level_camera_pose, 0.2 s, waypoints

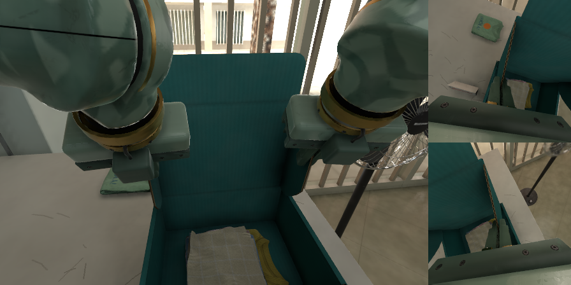R 147 179 264, 4 85 52, 100 0 -8, 3. L -95 181 235, -12 85 51, 97 0 23, 2. Base. Head -8 30. Camera 445, 0 50 87, 100 0 0
R537545316504585552600500492003 L476545309488585551597500523002 B500500500 E500500

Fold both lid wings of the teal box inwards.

R535545316505585552599501490000 L476545309489585551598500520000
